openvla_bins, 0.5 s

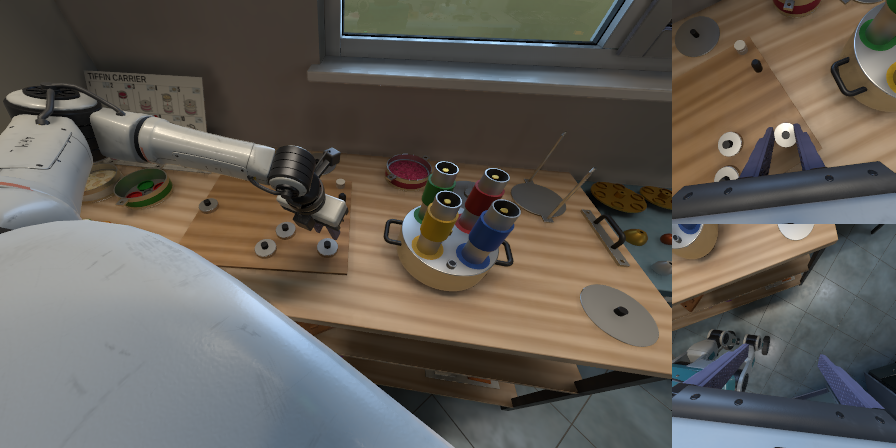R 400 258 108, 0 66 75, 81 44 -39, 128. L -21 16 615, 17 37 91, 88 35 -31, 36. Base. Head 36 49. Camera 557, 0 -66 -75

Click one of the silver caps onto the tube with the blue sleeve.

128 128 128 128 128 128 255 127 138 139 128 128 128 71 128 128 128 128 128
